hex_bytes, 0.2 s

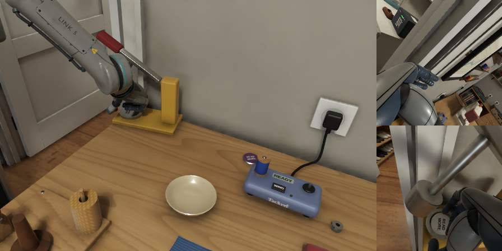R -167 444 712, -38 89 25, 66 7 75, 27, tips 16 16 107, 16 80 106, 7 37 87, -9 31 79, -18 32 70. L -292 -65 779, 59 16 -79, -78 -14 -61, 93, tips 15 10 122, 21 -103 119, 4 -105 123, -13 -106 119, -28 -102 98. Camera 1236, 3 57 82, 100 -5 0

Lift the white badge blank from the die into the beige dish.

8017DE7EF76A7F67B7B89800800800800800800800800800800800800800800800800800800800800800000800800800800800800800800800800800800800800800
